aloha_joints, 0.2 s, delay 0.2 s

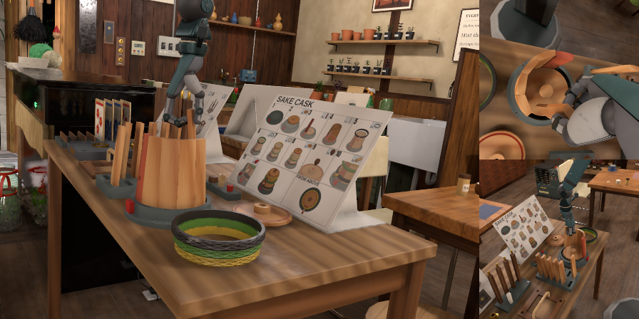R joints -30 55 96 29 -132, 524 229 213, 57 -18 -80, -76 24 -60, 6, tips 20 59 115, 23 80 99, 3 81 104. Torso joints 890. Base. Camera 360 -691 323, 26 94 -20, 96 -25 9
[-0.526, 0.953, 1.676, 0.511, -2.311, 0.06, 0.020, 0.059, 0.115, 0.023, 0.080, 0.099, 0.003, 0.081, 0.104, 0.890, 0.000, 0.000, 0.000]

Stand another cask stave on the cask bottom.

[-0.462, 1.017, 1.598, 0.527, -2.465, 0.00, 0.021, 0.064, 0.113, 0.023, 0.078, 0.099, 0.004, 0.080, 0.105, 0.890, 0.000, 0.000, 0.000]
